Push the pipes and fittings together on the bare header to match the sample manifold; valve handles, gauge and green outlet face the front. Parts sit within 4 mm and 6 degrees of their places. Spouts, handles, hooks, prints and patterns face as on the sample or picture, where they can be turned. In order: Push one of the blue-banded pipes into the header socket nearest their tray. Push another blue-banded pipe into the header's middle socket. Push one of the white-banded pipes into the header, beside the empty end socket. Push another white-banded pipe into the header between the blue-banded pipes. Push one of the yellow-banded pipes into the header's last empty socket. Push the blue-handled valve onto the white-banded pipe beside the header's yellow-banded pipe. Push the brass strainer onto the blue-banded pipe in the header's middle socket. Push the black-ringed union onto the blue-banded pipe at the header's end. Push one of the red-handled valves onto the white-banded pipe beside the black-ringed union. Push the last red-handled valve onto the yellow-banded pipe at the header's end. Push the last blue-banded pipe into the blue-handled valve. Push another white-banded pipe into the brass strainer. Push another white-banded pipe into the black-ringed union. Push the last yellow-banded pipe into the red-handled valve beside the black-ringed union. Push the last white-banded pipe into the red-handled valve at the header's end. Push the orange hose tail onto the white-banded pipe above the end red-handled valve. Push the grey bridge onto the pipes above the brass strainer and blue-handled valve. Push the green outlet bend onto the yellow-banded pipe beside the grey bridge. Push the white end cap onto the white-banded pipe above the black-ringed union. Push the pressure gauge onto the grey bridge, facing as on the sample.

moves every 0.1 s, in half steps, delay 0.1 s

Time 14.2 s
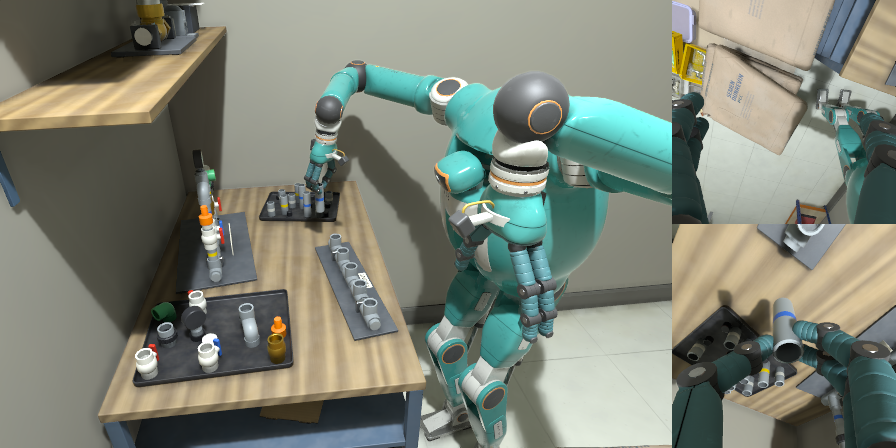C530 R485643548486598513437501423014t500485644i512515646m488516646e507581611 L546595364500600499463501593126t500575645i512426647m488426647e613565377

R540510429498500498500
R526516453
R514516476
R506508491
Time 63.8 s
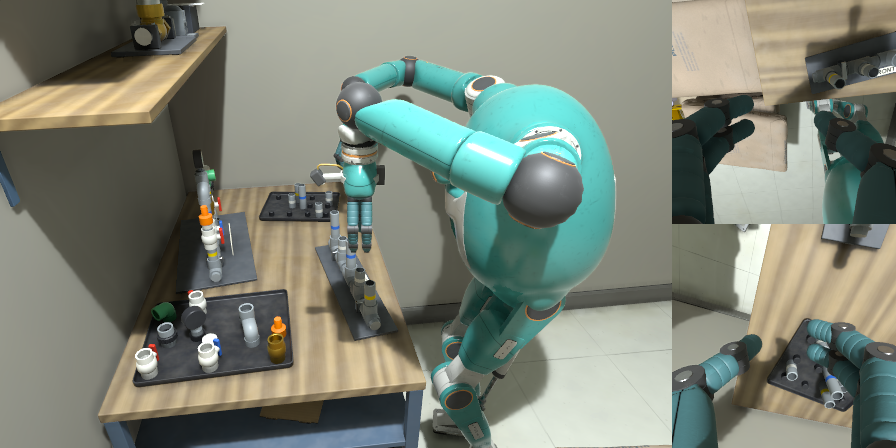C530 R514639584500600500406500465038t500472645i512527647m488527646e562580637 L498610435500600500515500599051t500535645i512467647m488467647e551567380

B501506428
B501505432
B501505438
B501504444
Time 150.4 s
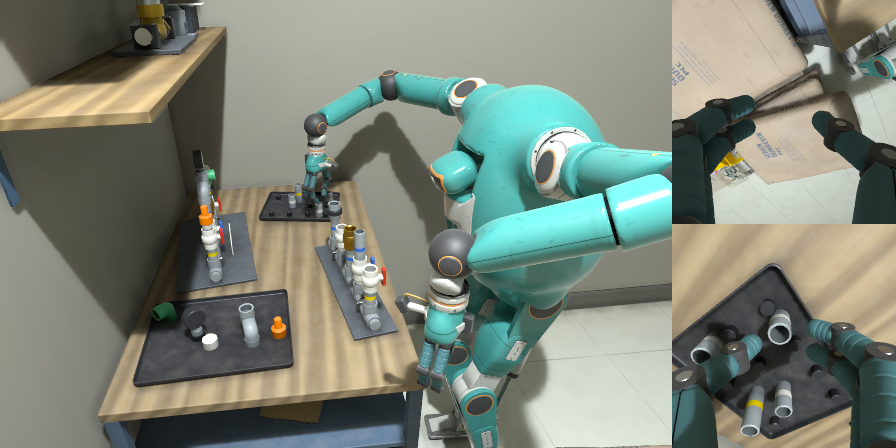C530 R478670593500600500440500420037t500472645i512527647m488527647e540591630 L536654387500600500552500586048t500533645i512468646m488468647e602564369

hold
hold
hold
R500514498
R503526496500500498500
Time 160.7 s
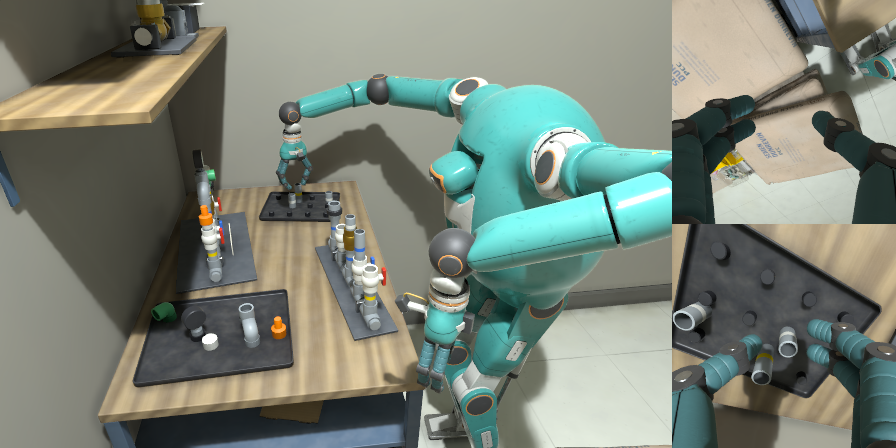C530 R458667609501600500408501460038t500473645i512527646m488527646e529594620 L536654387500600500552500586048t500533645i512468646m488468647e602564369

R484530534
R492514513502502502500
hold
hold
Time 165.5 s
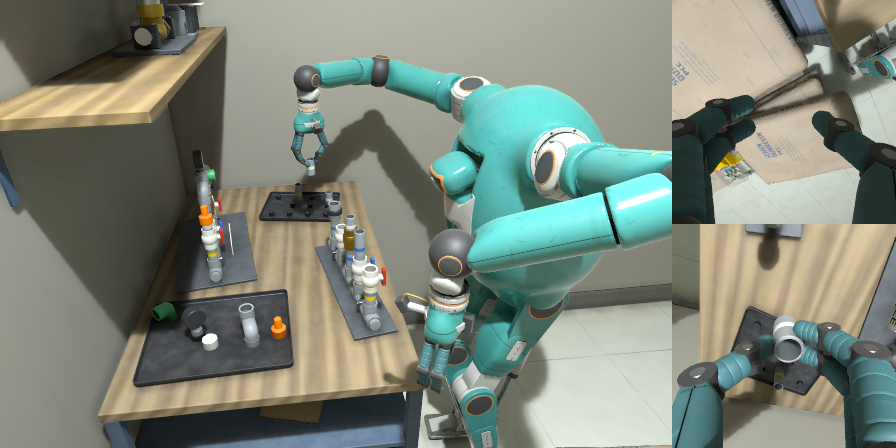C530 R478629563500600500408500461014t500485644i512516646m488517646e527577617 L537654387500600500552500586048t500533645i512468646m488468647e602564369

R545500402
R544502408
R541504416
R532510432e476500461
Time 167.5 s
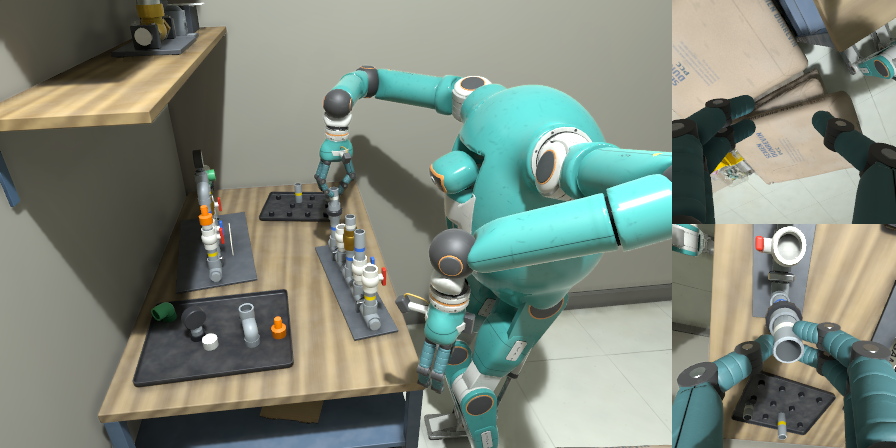C530 R493638533495600498408494461013t500485644i512515645m488516645e518582605 L537654387500600500552500586048t500533645i512468646m488468647e602564369

R502528502
R502526502t500527485i500478491m500478491
hold
hold
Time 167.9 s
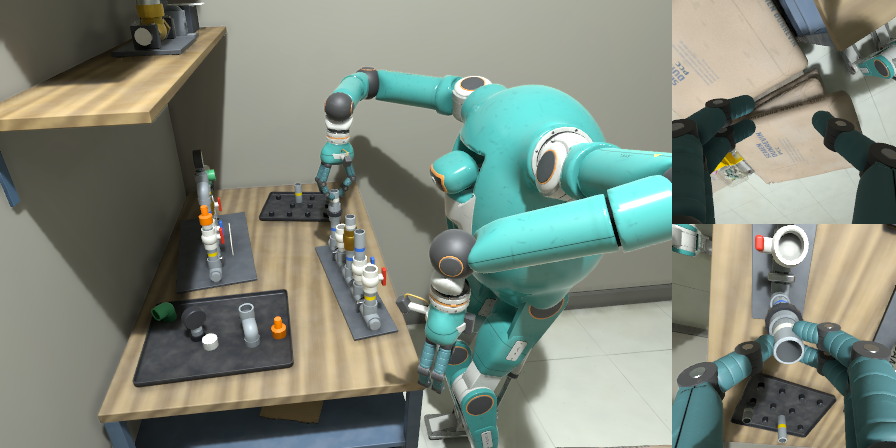C530 R493640533494600498408494461013t500486643i512515645m488517645e518583605 L537654387500600500552500586048t500533645i512468646m488468647e602565369

hold
R502510502t500521490i500483493m500482493
R500508502t500507497i500494498m500494498
R500504502t500499500i500501500m500501500
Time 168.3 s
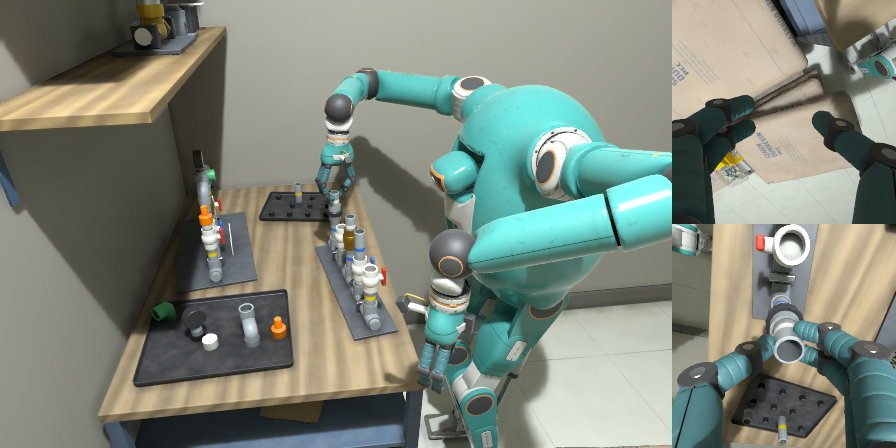C530 R493640533495600498408494461015t500485643i512517646m488518646e518583605 L537654387500600500552500586048t500533645i512468646m488468647e602564369

R500502502t500498500i500501500m500502500
Rt500497500i500502500m500503500
R500500500t500496500i500503500m500503500
R500490502t500490501i500508500m500508500
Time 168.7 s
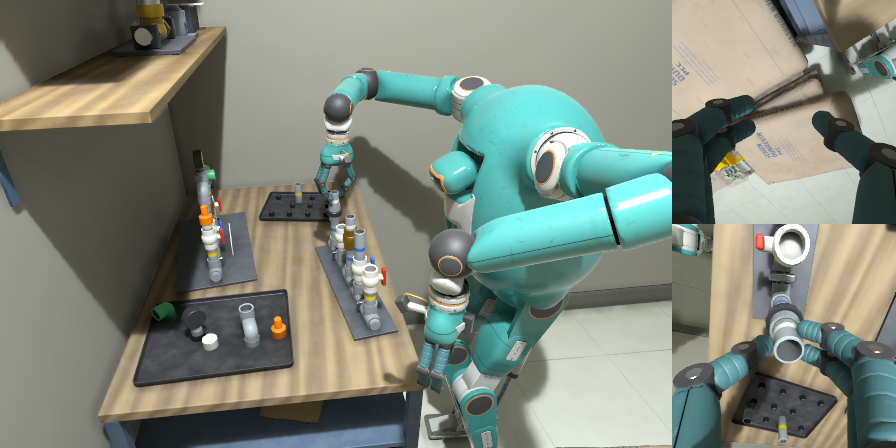C530 R493640533495600498408495461021t500482643i512519646m488521646e518583605 L537654387500600500552500586048t500533645i512468646m488468647e602564369

R499476506i500508501m500507501
R492460521t500493502m500504501
R485454540
R474466567i500501500
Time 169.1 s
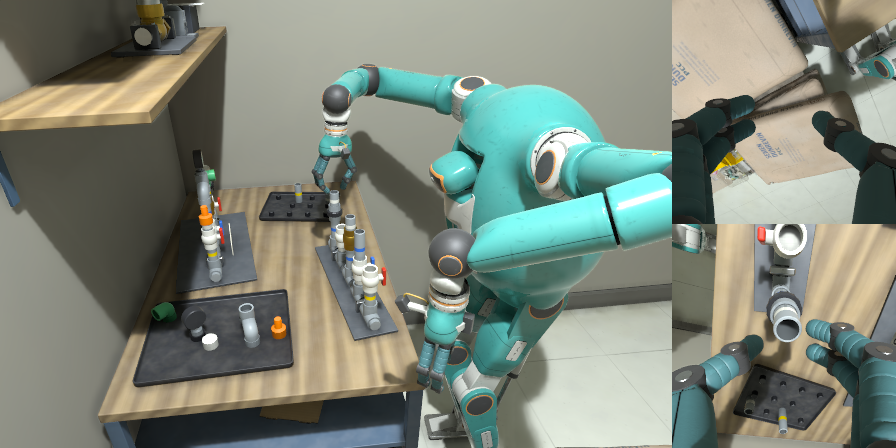C530 R490631540495600498408495461037t500472646i512527647m488527647e520579608 L536654387499600500552501586048t500533645i512468646m488468647e602564369

R466486590500500498500
R462496603
R459500607502500498500e544490548
R459502607502500498500e540488539
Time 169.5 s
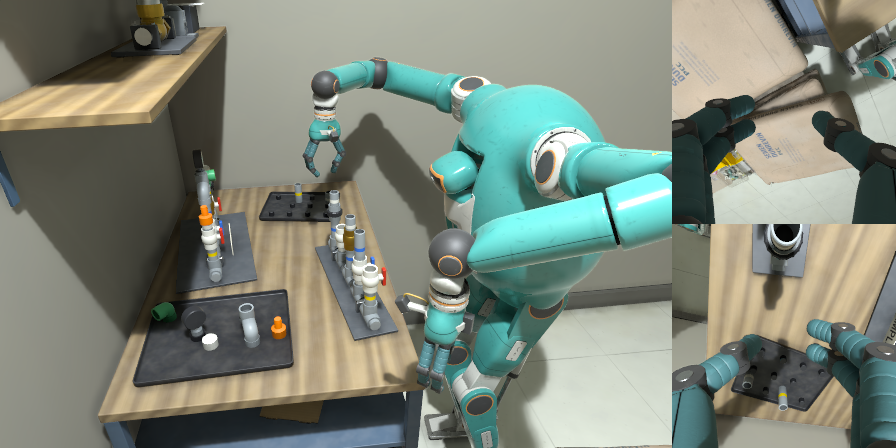C530 R482630562496600499408496461038t500472646i512527647m488527647e530577620 L536654387499600500552501586048t500533645i512468646m488468647e602564369

R459506607
R459520607500500498500
R460534605500500498500
R459558607502500498500
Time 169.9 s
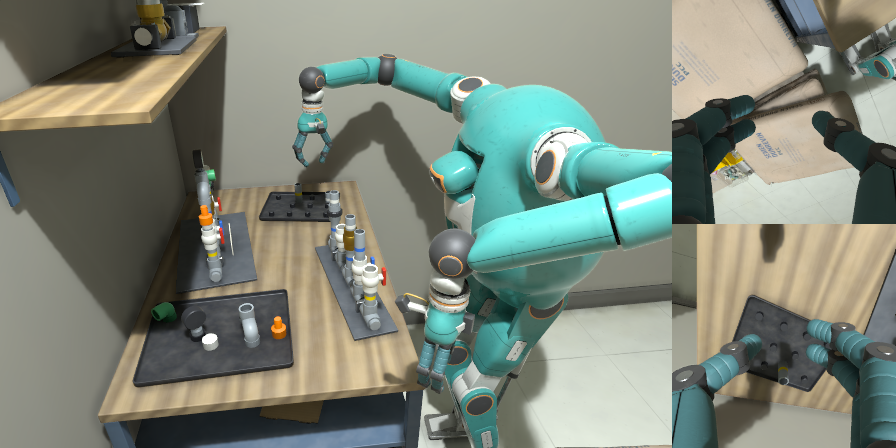C530 R473636586498600498408498461038t500472646i512527647m488527647e537578626 L537654387500600500552500586048t500533645i512468646m488468647e602564369

R461576607502500498500
R461588607
R460590605e494534499
R463586597502500498500e484536489
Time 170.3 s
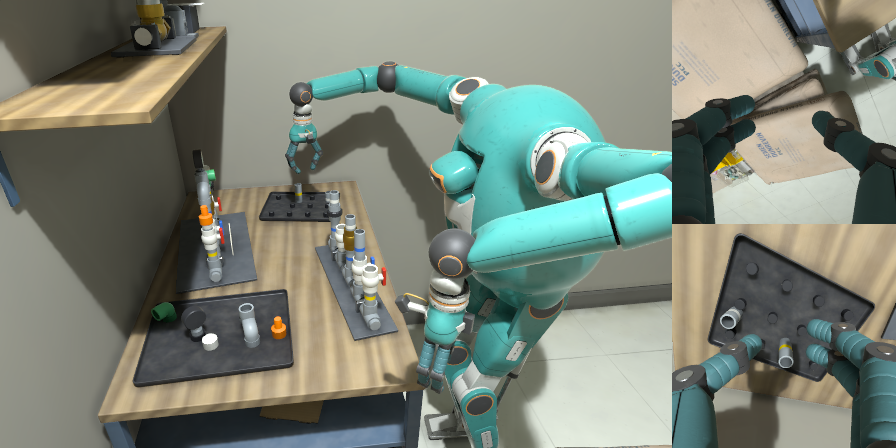C530 R465655610500600499408499462038t500472646i512527647m488527647e537585628 L537654387500600500552500586048t500533645i512468646m488468647e602564369

R467576586e479538482
R475556563
R485534538
R493516515
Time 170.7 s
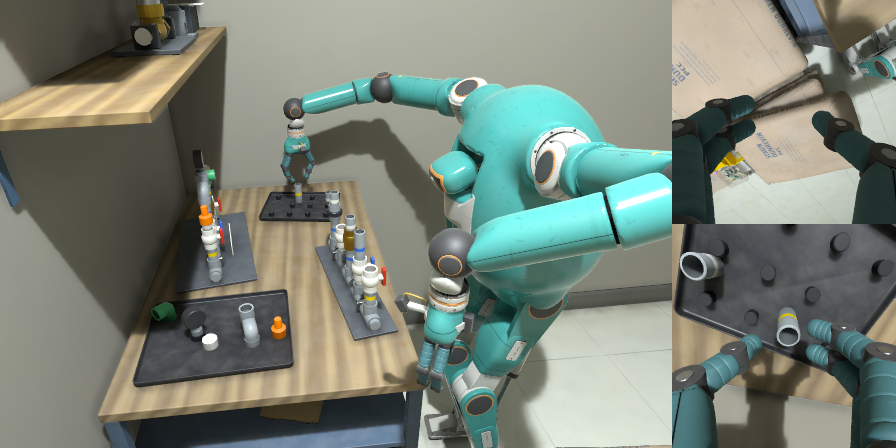C530 R461665622500600500408500461038t500472646i512527647m488527647e534592624 L536654387500600500552501586048t500533645i512468646m488468647e602564369

hold
hold
hold
R498512500
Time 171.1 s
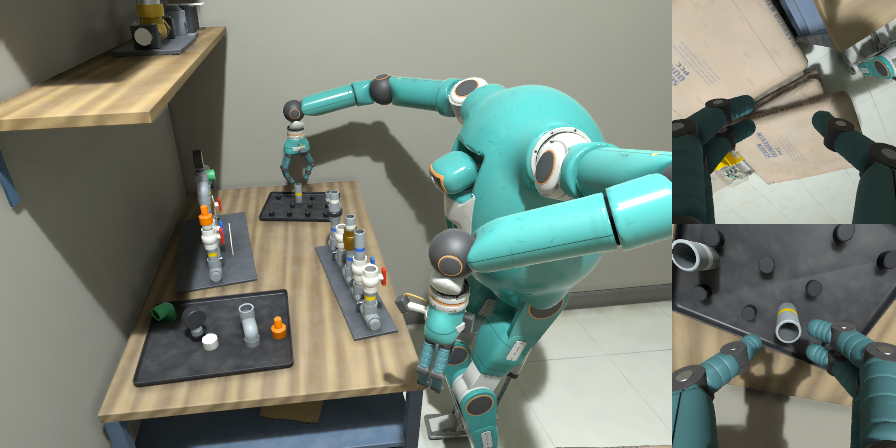C530 R460666622500600500408500461038t500472646i512527647m488527647e533592624 L537654387500600500552501586048t500533645i512468646m488468647e602564369

R496524497500498500500
R498528498
R498524498
R500518500
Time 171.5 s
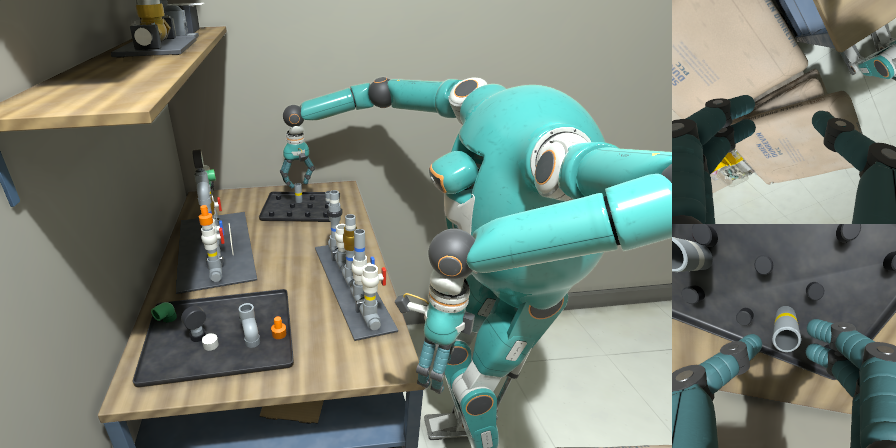C530 R460671622500600500408500461038t500472646i512527647m488527647e532595623 L536654387500600500552500586048t500533645i512468646m488468647e602564369

R500514500
R500508500
hold
hold
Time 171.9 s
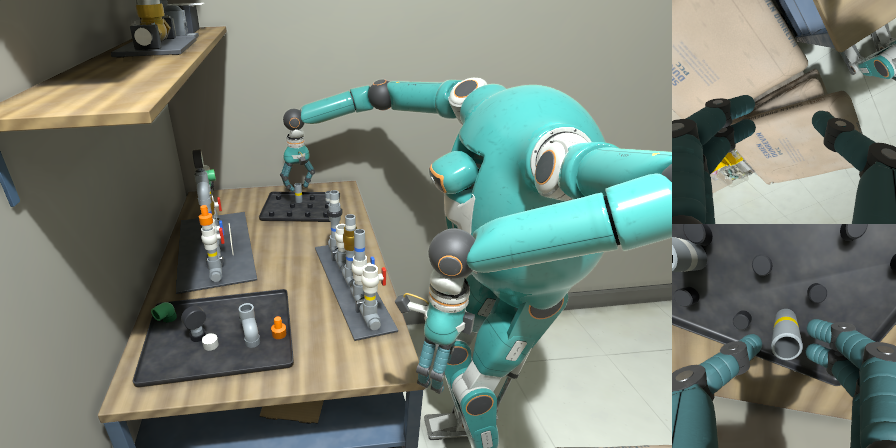C530 R460672622500600500408500461037t500472646i512527647m488527647e532596623 L537654387500600500552500586048t500533645i512468646m488468647e602564369

Rt500505500i500496500m500496500
Rt500512500i500488500m500488500
Rt500513500i500488500m500488500
Rt500508500i500488500m500489500
Rt500508497i500494498m500494498
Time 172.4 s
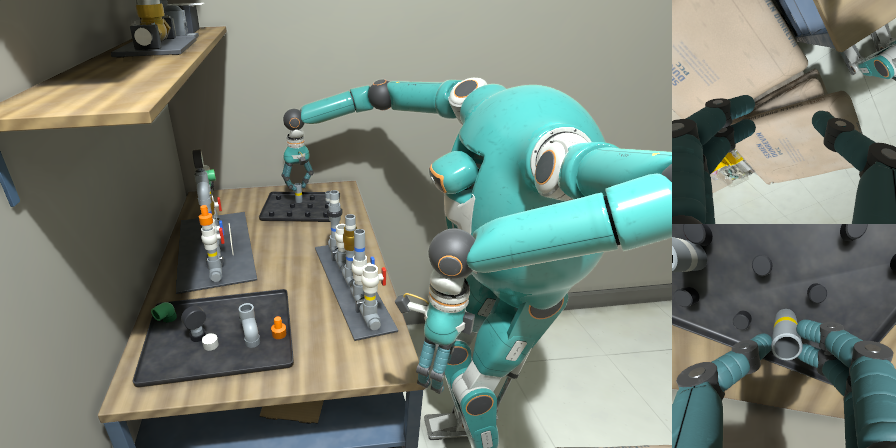C530 R460672622500600500408500461017t500482646i512517647m488516647e532596623 L537654387500600500552500586048t500533645i512468646m488468647e602564369

Rt500519491i500487494m500486494
Rt500530482i500479489m500479489
Rt500530482i500477489m500477489
Rt500530483i500476489m500476489
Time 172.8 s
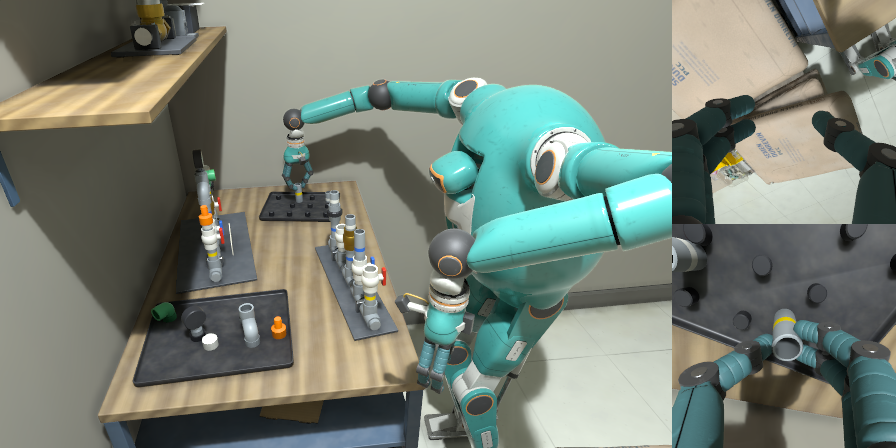C530 R460672622500600500408500461014t500485644i512516646m488516646e532596623 L536654387500600500552500586048t500533645i512468646m488468647e602564369

hold
Rm500475488
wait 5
R500498500
R500488500
R500474500
R500450500
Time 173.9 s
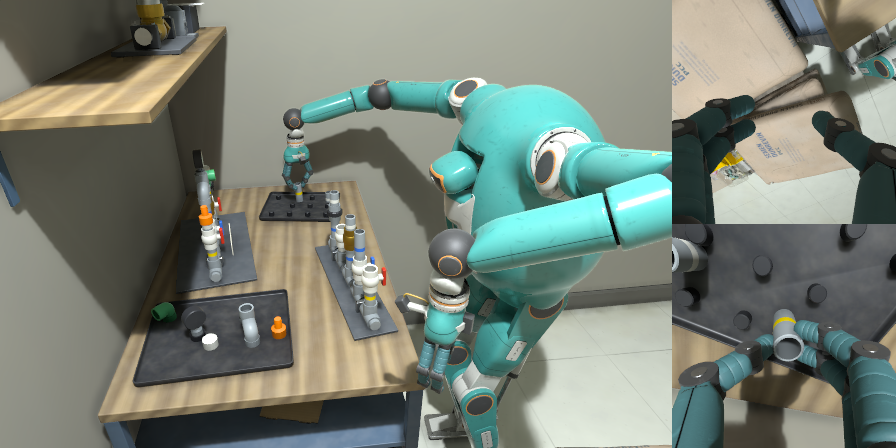C530 R460671622500600500408500461014t500485644i512516646m488516646e533595623 L536654387500600500552500586048t500533645i512468646m488468647e602564369

R504428499
R520412487
R541406475
R564400458e554436538
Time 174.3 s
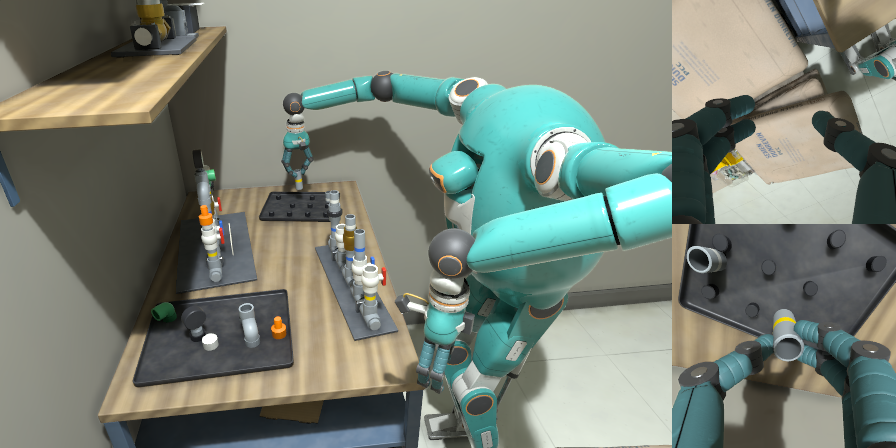C530 R464652619500600500408500461014t500485644i512516646m488516646e538585628 L536654387500600500552500586048t500533645i512468646m488468647e602564369

R585402444e563434537
R591414435e560444531
R588430428
R580454423
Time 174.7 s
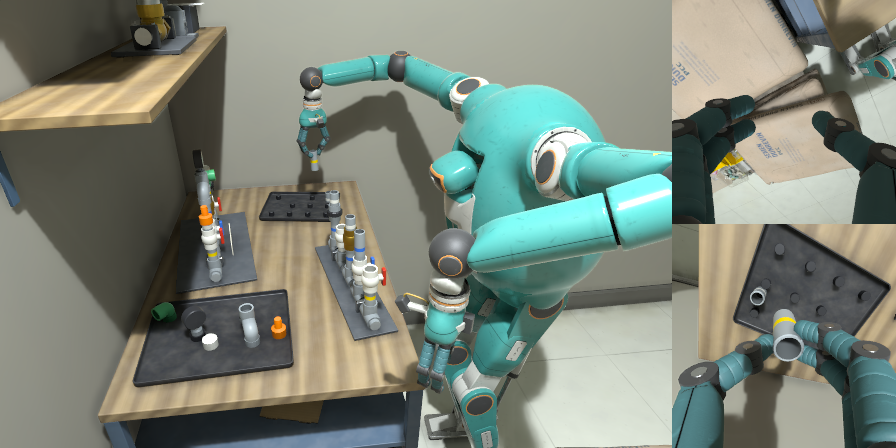C530 R481635607499600501408500461014t500485644i512516646m488516646e551573635 L537654387500600500552500586048t500533645i512468646m488468647e601564369

R571472421
R563490418
R555496414
R548500411
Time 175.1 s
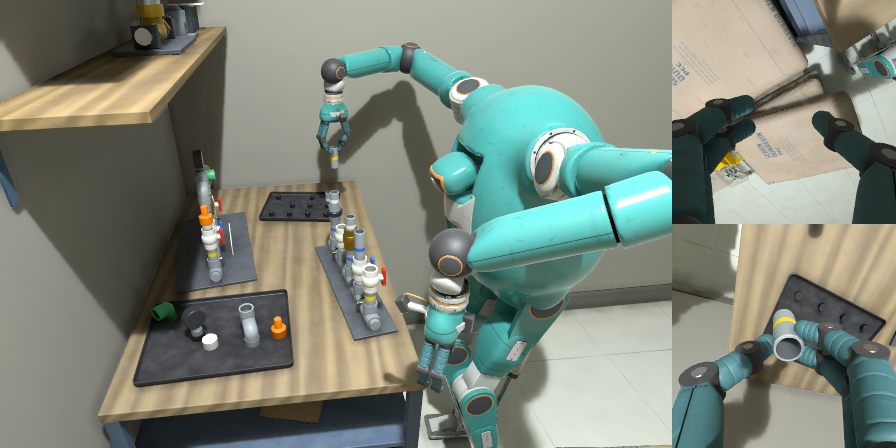C530 R497629587500600500408500461014t500485644i512516646m488516646e553570636 L537654387500600500552500586048t500533645i512468646m488468647e601563369

R540500410
R530502408e450506473
R525500405
R517500401
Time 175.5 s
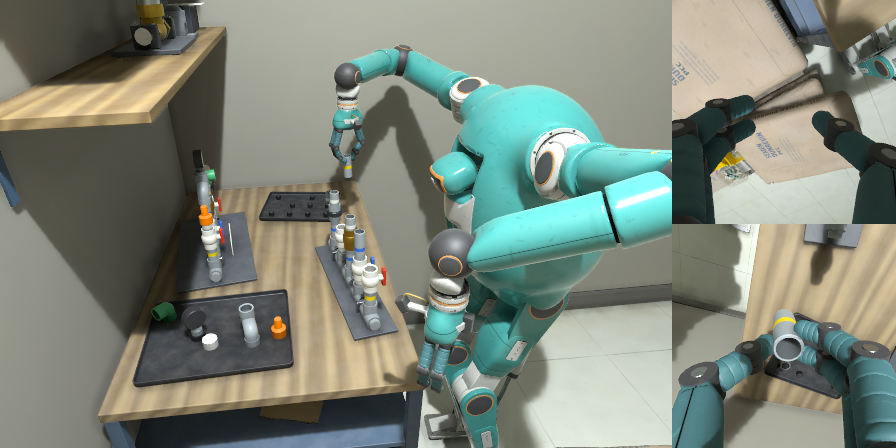C530 R505629566500600500408500461014t500485644i512516646m488516646e543572630 L536654387500600500552501586048t500533645i512468646m488468647e602564369

R510502398
R500500396
R492500395t500528485m500474488
R485500390
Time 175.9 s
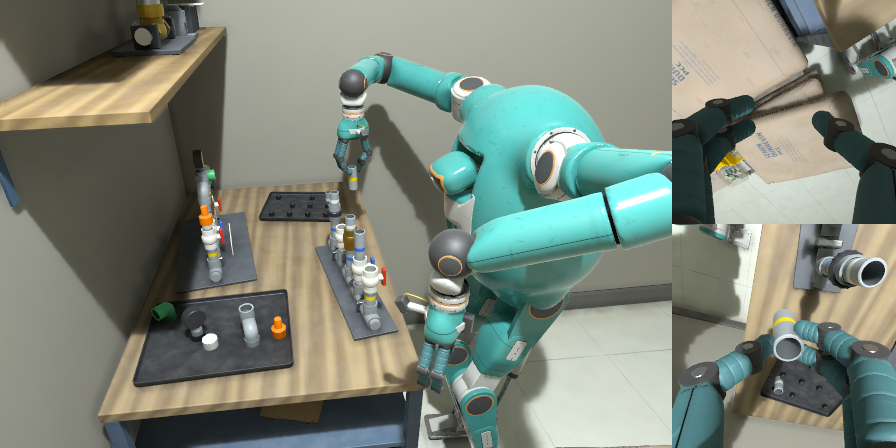C530 R505629546500600500408500461014t500485644i512516646m488516646e525576615 L536654387500600500552500586048t500533645i512468646m488468647e602564369

R479502389
R473514396
R472526406
R475528431e473512434
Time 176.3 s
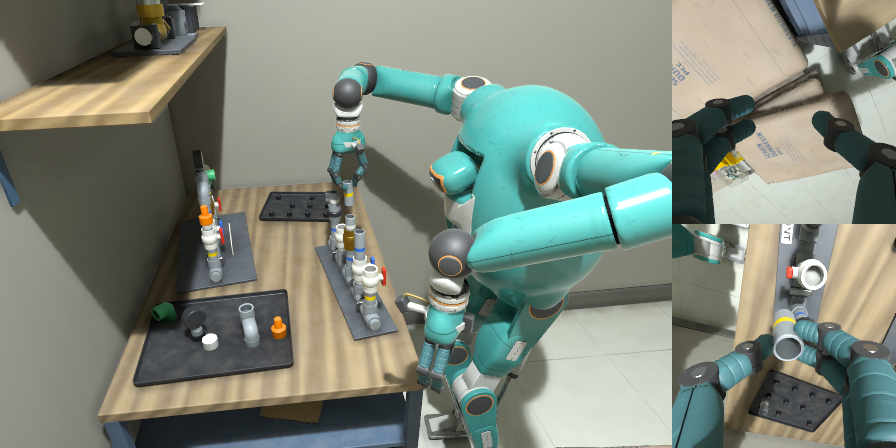C530 R499632520500600501408501461014t500485644i512516646m488516646e512580593 L537654387500600500552501586048t500533645i512468646m488468647e602564369

R485524459
R493514483
hold
hold
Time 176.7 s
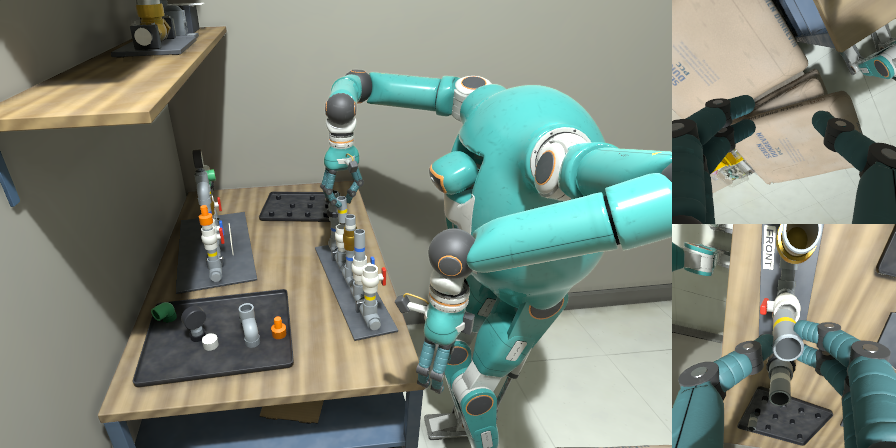C530 R497636515500600500408500461014t500485644i512516646m488516646e510581588 L537654387500600500552500586048t500533645i512468646m488468647e602564369

hold
R500510500497500506500
R502520500496500511500
R502520500
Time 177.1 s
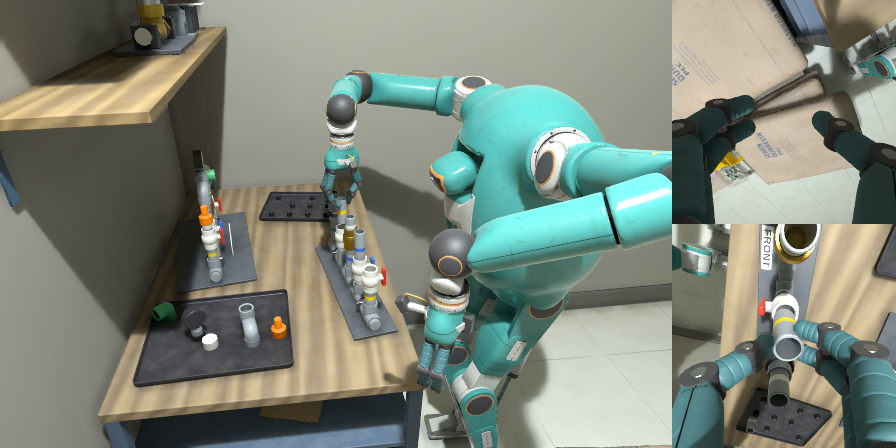C530 R497638515496600499408496461014t500485644i512516646m488516646e511582589 L537654387500600500552500586048t500533645i512468646m488468647e602564369

R502514500
R500514500
R502514500
R502518500
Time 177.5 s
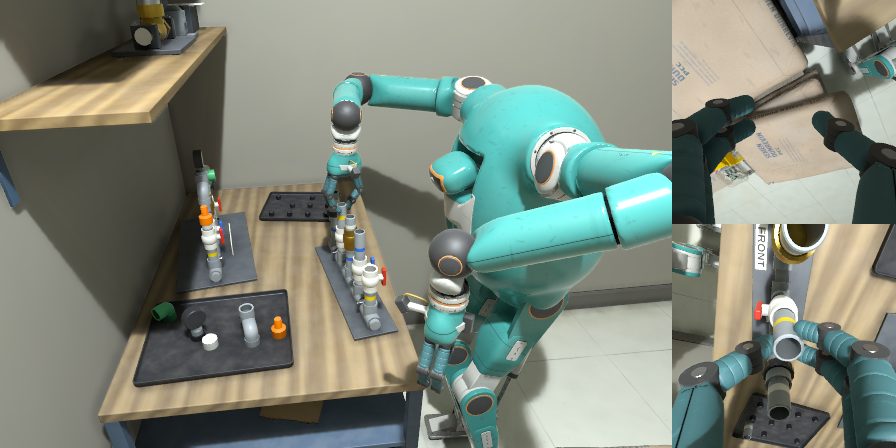C530 R497640515495600498408494461014t500485644i512516646m488516646e511583589 L537654387500600500552500586048t500533645i512468646m488468647e602564369

R504524501i500475488m500474487
R502526502
R502526502
Rt500530483i500476489m500476489
